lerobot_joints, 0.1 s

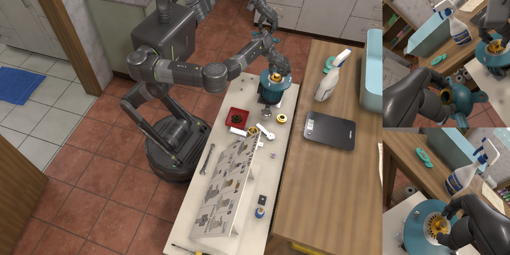R joints 97 -10 -93 71 62 -68 63, 496 215 980, 0 1 -100, 90 43 0, 35, tips 15 22 125, 24 72 126, 6 72 125, -10 40 65, -22 40 57. L joints 120 96 -95 134 76 -84 49, 348 391 1055, 0 0 -100, -98 -20 0, 26, tips 16 -24 124, 24 -65 125, 6 -66 125, -10 -43 56, -22 -42 51. Torso joints 284. Base. Camera 708 -831 1976, -33 46 -82, 85 53 -4
{"right_j1.pos": 96.7, "right_j2.pos": -10.4, "right_j3.pos": -92.7, "right_j4.pos": 71.1, "right_j5.pos": 62.3, "right_j6.pos": -68.3, "right_j7.pos": 63.2, "right_grip.pos": 37, "right_thumb_x.pos": 15.0, "right_thumb_y.pos": 21.6, "right_thumb_z.pos": 124.6, "right_index_x.pos": 23.6, "right_index_y.pos": 72.1, "right_index_z.pos": 125.8, "right_middle_x.pos": 6.3, "right_middle_y.pos": 71.9, "right_middle_z.pos": 125.1, "right_ring_x.pos": -9.8, "right_ring_y.pos": 40.2, "right_ring_z.pos": 64.5, "right_little_x.pos": -21.8, "right_little_y.pos": 39.9, "right_little_z.pos": 57.0, "left_j1.pos": 120.0, "left_j2.pos": 96.3, "left_j3.pos": -94.8, "left_j4.pos": 134.2, "left_j5.pos": 75.5, "left_j6.pos": -83.8, "left_j7.pos": 48.8, "left_grip.pos": 27, "left_thumb_x.pos": 15.6, "left_thumb_y.pos": -24.2, "left_thumb_z.pos": 124.2, "left_index_x.pos": 24.3, "left_index_y.pos": -65.1, "left_index_z.pos": 125.4, "left_middle_x.pos": 5.9, "left_middle_y.pos": -65.6, "left_middle_z.pos": 125.3, "left_ring_x.pos": -10.2, "left_ring_y.pos": -43.2, "left_ring_z.pos": 55.8, "left_little_x.pos": -21.9, "left_little_y.pos": -41.9, "left_little_z.pos": 50.7, "t1.pos": 284.2, "forward.pos": 0.0, "left.pos": 0.0, "turn_left.pos": 0.0}

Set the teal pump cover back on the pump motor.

{"right_j1.pos": 100.1, "right_j2.pos": -8.0, "right_j3.pos": -89.5, "right_j4.pos": 75.7, "right_j5.pos": 61.1, "right_j6.pos": -69.5, "right_j7.pos": 65.4, "right_grip.pos": 37, "right_thumb_x.pos": 15.2, "right_thumb_y.pos": 21.2, "right_thumb_z.pos": 124.5, "right_index_x.pos": 23.6, "right_index_y.pos": 72.1, "right_index_z.pos": 125.7, "right_middle_x.pos": 6.2, "right_middle_y.pos": 71.2, "right_middle_z.pos": 125.0, "right_ring_x.pos": -9.9, "right_ring_y.pos": 40.2, "right_ring_z.pos": 64.9, "right_little_x.pos": -21.4, "right_little_y.pos": 39.6, "right_little_z.pos": 58.3, "left_j1.pos": 120.2, "left_j2.pos": 96.1, "left_j3.pos": -94.5, "left_j4.pos": 134.1, "left_j5.pos": 75.8, "left_j6.pos": -84.2, "left_j7.pos": 48.8, "left_grip.pos": 12, "left_thumb_x.pos": 17.4, "left_thumb_y.pos": -46.1, "left_thumb_z.pos": 117.5, "left_index_x.pos": 21.6, "left_index_y.pos": -53.0, "left_index_z.pos": 121.6, "left_middle_x.pos": 5.4, "left_middle_y.pos": -56.2, "left_middle_z.pos": 121.7, "left_ring_x.pos": -10.3, "left_ring_y.pos": -43.7, "left_ring_z.pos": 55.3, "left_little_x.pos": -21.4, "left_little_y.pos": -41.5, "left_little_z.pos": 51.0, "t1.pos": 284.4, "forward.pos": 0.0, "left.pos": 0.0, "turn_left.pos": 0.0}
